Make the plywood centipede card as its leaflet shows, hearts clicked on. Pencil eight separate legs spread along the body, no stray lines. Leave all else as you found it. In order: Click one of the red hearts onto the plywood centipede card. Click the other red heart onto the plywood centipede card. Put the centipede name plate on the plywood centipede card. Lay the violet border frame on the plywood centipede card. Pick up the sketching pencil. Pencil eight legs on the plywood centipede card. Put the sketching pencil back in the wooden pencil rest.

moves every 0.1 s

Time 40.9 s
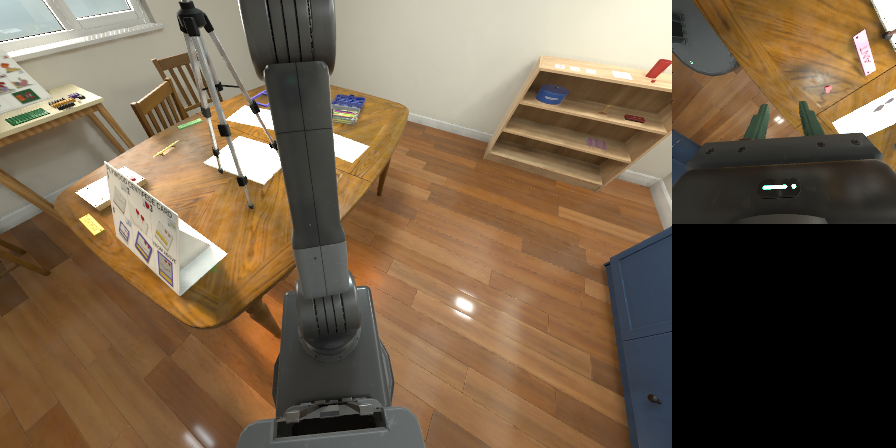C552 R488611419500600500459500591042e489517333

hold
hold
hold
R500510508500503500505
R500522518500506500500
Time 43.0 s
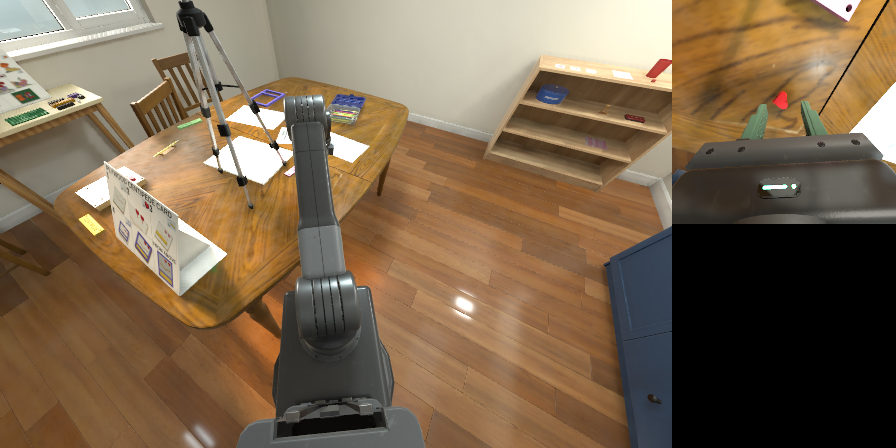C552 R488671466500600500512500599047e483569383

hold
R501510495
R502520492500501500500
R501522495
R500518498
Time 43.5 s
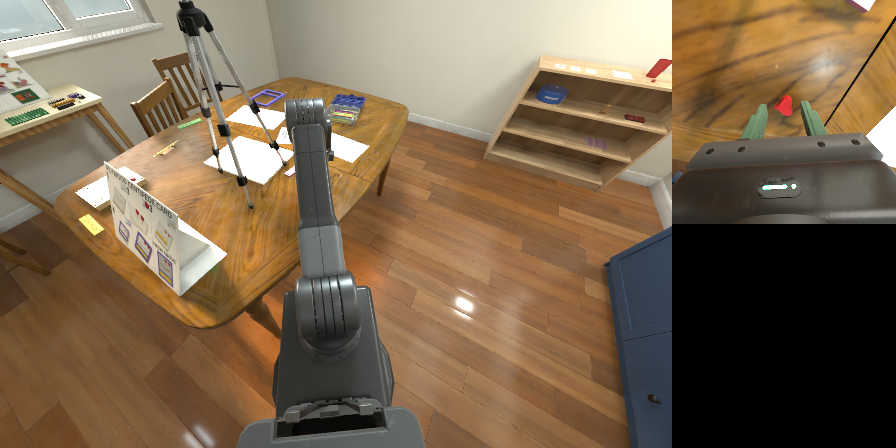C552 R488679464500600500512500599047e483571384

R500511499
hold
hold
R500499499501500500460
R500499499500500500460
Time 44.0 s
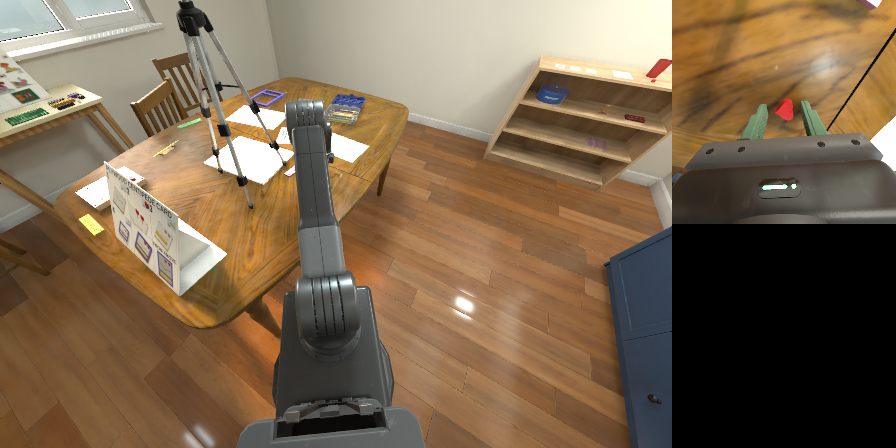C552 R488681464500600500512500599047e483573385

R500499499500500500460
hold
R500499499500500500460
R500499499500500500475
hold
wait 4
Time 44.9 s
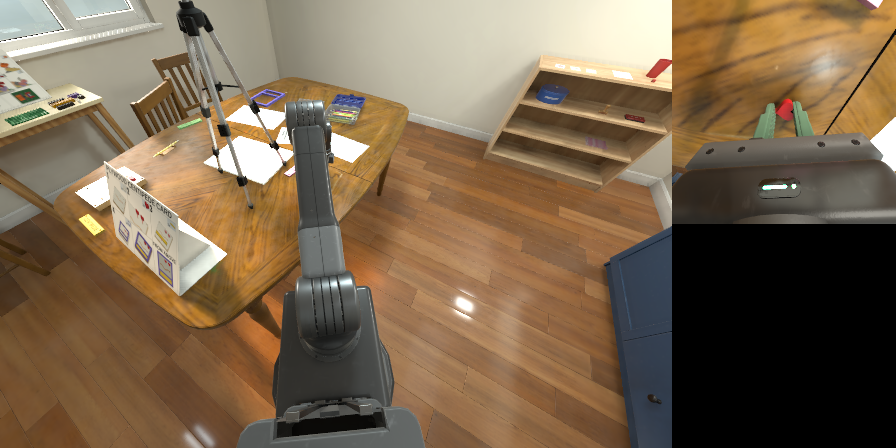C552 R488681464500600500512500599024e483573385

R500484499
R501467498
R501454490
R501449479
R501445470
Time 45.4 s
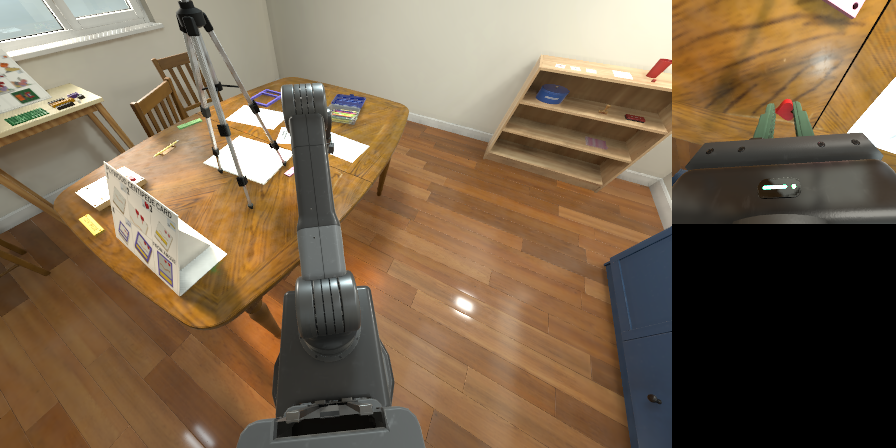C552 R488663459500600501512499599024e484559378

R502446462
R502447458
R502448456
R503448456
R503448456
